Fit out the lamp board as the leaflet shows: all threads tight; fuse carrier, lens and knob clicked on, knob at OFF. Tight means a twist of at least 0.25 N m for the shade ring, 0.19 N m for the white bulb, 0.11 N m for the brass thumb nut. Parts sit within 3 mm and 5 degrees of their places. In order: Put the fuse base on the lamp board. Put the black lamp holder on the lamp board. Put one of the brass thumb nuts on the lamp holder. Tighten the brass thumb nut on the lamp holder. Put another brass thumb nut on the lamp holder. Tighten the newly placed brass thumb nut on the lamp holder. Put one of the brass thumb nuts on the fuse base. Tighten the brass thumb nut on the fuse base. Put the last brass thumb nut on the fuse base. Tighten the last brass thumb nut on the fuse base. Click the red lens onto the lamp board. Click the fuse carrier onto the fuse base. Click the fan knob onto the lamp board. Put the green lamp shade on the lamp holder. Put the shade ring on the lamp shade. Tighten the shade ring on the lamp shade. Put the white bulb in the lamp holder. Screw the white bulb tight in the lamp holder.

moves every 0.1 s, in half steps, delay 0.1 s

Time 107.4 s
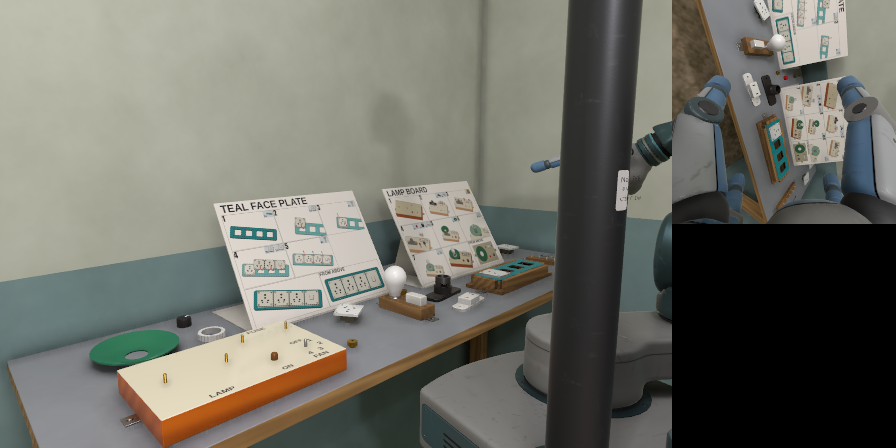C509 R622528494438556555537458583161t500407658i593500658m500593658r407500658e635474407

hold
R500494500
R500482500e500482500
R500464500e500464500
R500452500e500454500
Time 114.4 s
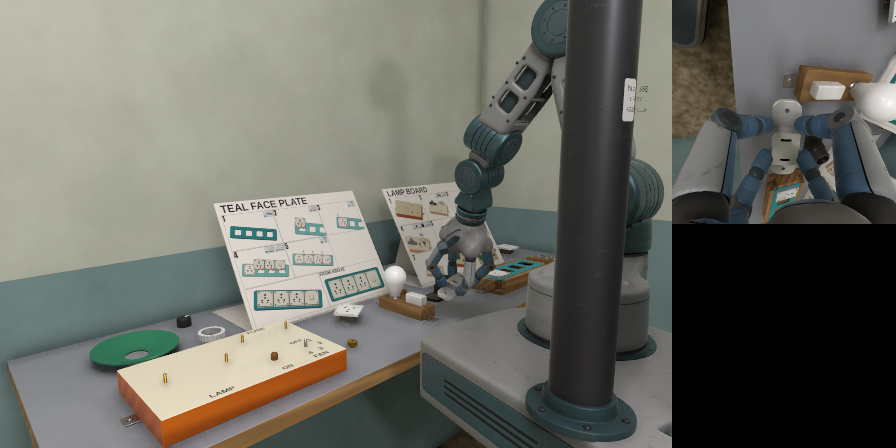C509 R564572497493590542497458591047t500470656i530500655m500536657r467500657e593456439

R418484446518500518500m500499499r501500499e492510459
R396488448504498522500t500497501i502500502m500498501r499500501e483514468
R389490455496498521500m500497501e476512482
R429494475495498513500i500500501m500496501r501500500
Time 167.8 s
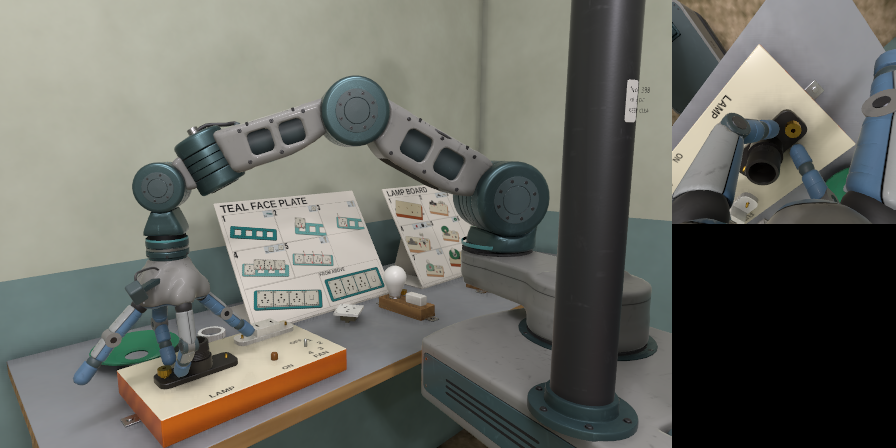C509 R437577415499600500435500576025t500478657i624500638m500523658r376500638e505488423

R474496426
R512502418t500512497m500501501
R560502478m500501500e548478497
R562492536t500501500
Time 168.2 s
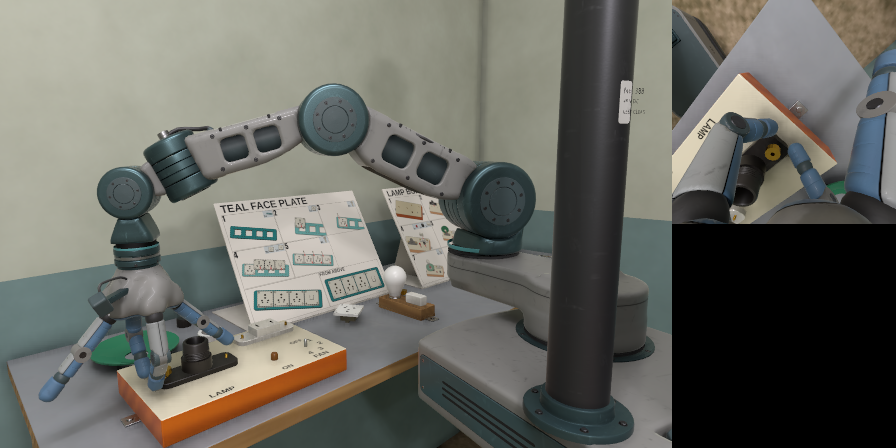C509 R433579404501600501435500576024t500478658i624500638m500521658r376500638e501490417

R520500572
R483506592t500499500m500495498
R448500540
R441502470
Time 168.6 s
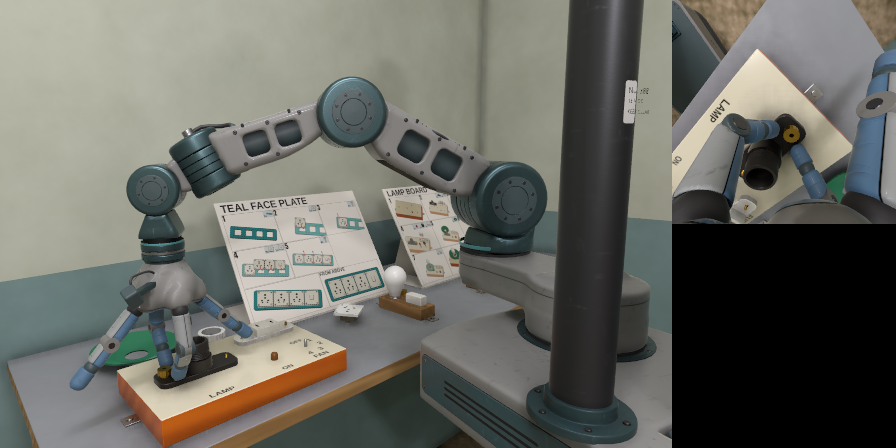C509 R437578415500600500435500576026t500479658i624500638m500524658r376500638e505489423

R478500422m500499500
R512496400
R534494416499496508500t500492503e546476475
R536494458t500479509
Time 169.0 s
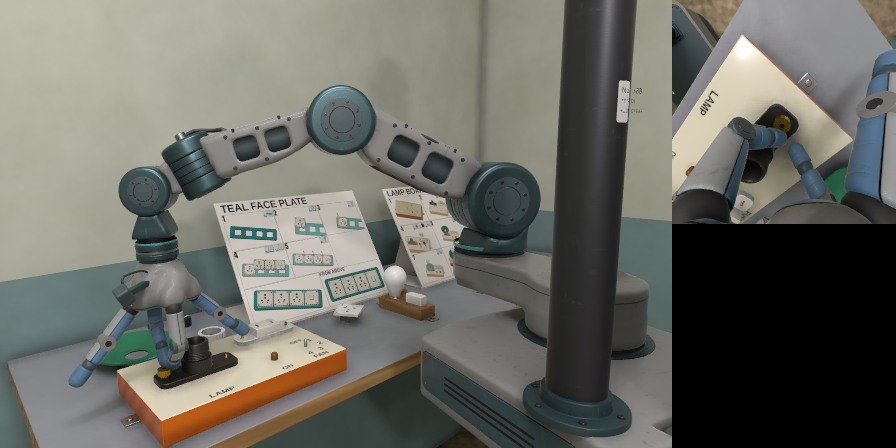C509 R437579414502600501438501579007t500496649i624500639m500521658r376500638e502490421

R500502524t500483507
R464504558t500497501m500485495
R441502530t500502500m500489496
R444500480500502500500t500503499m500497499
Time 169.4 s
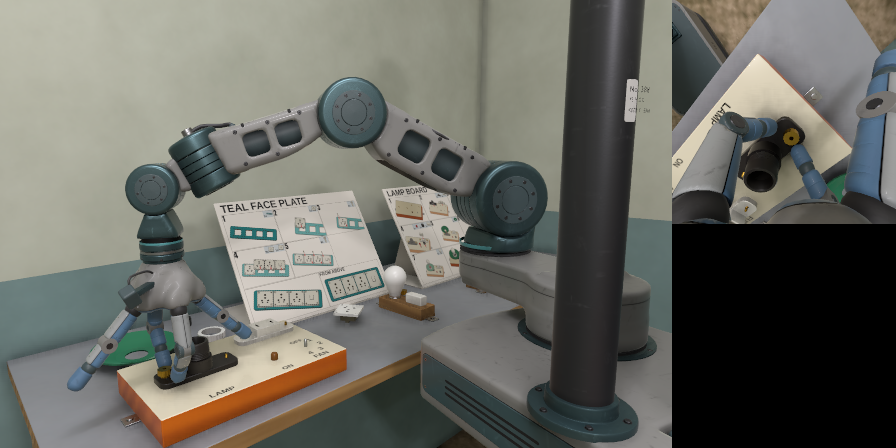C509 R437578412500600500435500576030t500475658i624500639m500524658r376500638e504489422

R480500446t500509497
R536502442t500510497m500502501
R568496481t500502499
R561498530m500501500e551480525
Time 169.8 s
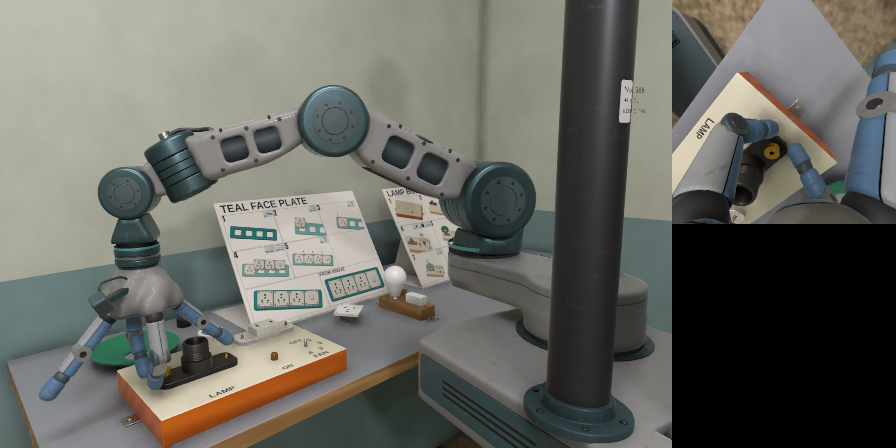C509 R432578406501600500435501576023t500478658i624500639m500520657r376500638e501490417

R521504570
R480502574m500485495
R436502521m500493498
R438504462m500498499
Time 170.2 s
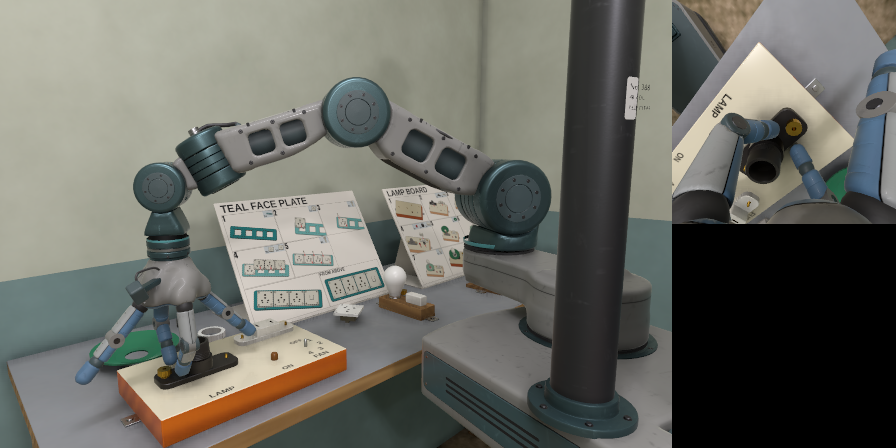C509 R438577415499600500435500576025t500479657i624500639m500523658r376500638e505489423

R474496424t500501500
R504498403t500504499m500501500
R546504459502502502500t500508498
R562496534t500502500
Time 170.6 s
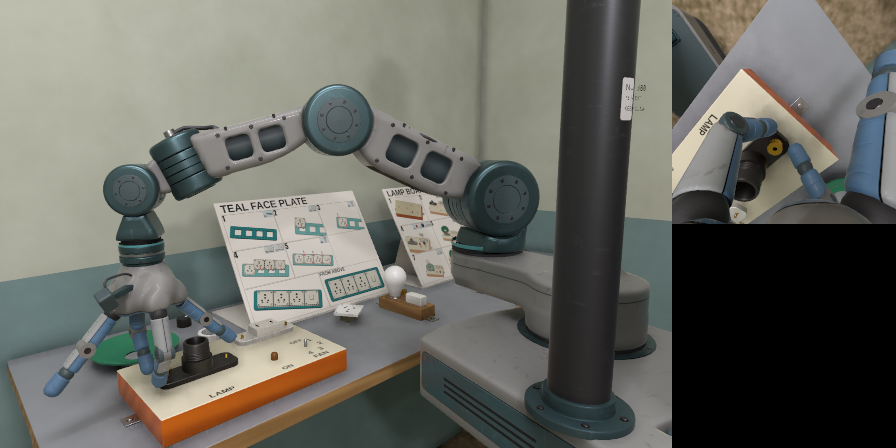C509 R433578404501600500435500576025t500477658i624500639m500521657r376500638e501490417

R516496577e520498540
R480504601501510494500
R460500577m500507503
R464502522502512496500m500513506
